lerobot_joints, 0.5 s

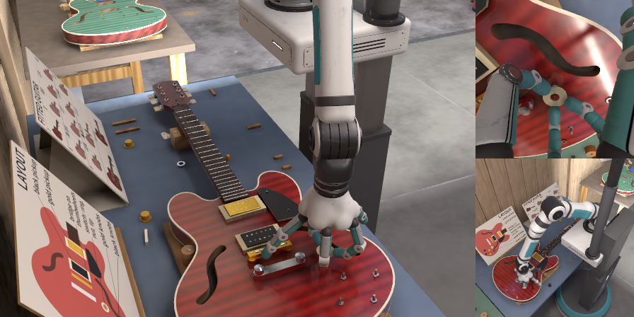R joints -71 52 101 0 27 -22, 232 498 84, 0 0 -100, -5 100 0, 28, tips 0 -22 133, 108 -35 132, 13 18 133, -13 17 132, -107 -35 134. Torso joints 884. Base. Camera 634 1133 802, -29 -78 -56, -93 36 -3
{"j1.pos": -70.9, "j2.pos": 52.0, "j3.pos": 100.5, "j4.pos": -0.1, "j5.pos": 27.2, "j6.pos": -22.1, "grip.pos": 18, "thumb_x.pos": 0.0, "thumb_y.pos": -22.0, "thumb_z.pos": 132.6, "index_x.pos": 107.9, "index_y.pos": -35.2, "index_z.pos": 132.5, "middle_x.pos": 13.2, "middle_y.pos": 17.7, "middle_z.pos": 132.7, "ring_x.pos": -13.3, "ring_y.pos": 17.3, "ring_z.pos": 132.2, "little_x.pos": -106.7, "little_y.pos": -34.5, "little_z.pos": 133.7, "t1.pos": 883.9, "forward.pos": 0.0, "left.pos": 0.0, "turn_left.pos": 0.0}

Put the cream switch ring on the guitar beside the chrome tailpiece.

{"j1.pos": -70.8, "j2.pos": 54.0, "j3.pos": 99.7, "j4.pos": -0.1, "j5.pos": 26.0, "j6.pos": -22.1, "grip.pos": 8, "thumb_x.pos": 0.0, "thumb_y.pos": -18.3, "thumb_z.pos": 130.0, "index_x.pos": 111.6, "index_y.pos": -36.4, "index_z.pos": 128.7, "middle_x.pos": 12.1, "middle_y.pos": 14.7, "middle_z.pos": 130.7, "ring_x.pos": -12.2, "ring_y.pos": 15.0, "ring_z.pos": 130.8, "little_x.pos": -111.9, "little_y.pos": -36.0, "little_z.pos": 129.4, "t1.pos": 883.9, "forward.pos": 0.1, "left.pos": -0.1, "turn_left.pos": 0.0}
